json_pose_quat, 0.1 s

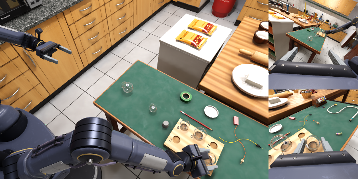R 564 -671 42, 69 -51 -52, -59 -81 0, 55. L 468 188 162, 34 -91 -23, -87 -40 28, 110. Base. Camera 237 -561 774, 42 41 -81, 67 -74 -2
{"right": {"position": [0.564, -0.671, 0.042], "rotation": [0.153, 0.828, -0.270, 0.467], "gripper": 0.055}, "left": {"position": [0.468, 0.188, 0.162], "rotation": [0.427, 0.702, -0.347, 0.453], "gripper": 0.110}, "base": [0.000, 0.000, 0.000]}

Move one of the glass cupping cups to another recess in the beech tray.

{"right": {"position": [0.564, -0.670, 0.042], "gripper": 0.043}, "base": [0.000, 0.000, 0.001]}
